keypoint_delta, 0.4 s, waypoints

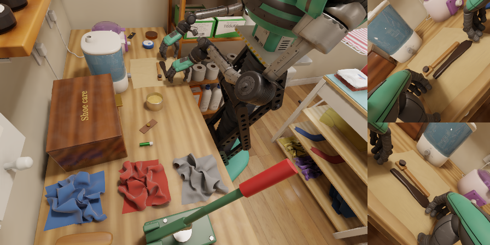R -21 590 953, -2 100 -1, -90 -2 -44, 42, tips 15 18 124, 21 75 125, 4 76 126, -13 76 122, -28 78 109. L 29 591 761, -3 100 0, 100 3 2, 50, tips 15 -14 124, 21 -79 126, 4 -79 125, -13 -80 121, -27 -82 109. Base. Camera 614, 7 78 63, 100 -10 0

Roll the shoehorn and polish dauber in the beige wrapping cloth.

R503505501502500503493499499t500500500i500500500m500500500r500500500l500500500 L502504500493501500502500500t500499500i500500500m500500501r500500500l500500500 B500500500
